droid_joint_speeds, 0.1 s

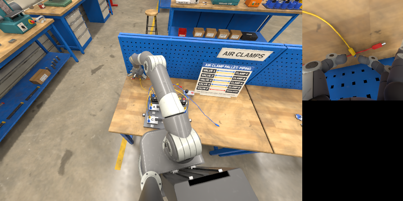R joints -5 71 12 55 -38 53 -44, 820 112 42, 19 -7 -98, 59 81 6, 27, tips 0 -26 158, 30 122 159, 0 24 160, -30 122 160. Torso joints 876. Base. Camera 7 144 890, 51 -10 -85, -19 -98 0

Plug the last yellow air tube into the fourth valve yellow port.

[0.04, -0.03, 0.04, 0.15, -0.03, -0.25, -0.10, 0.83, 0.000, 0.000, 0.000, 0.000, 0.000, 0.000, 0.000, 0.000, 0.000, 0.000, 0.000, 0.000, 0.000, 0.000, 0.000, 0.00]
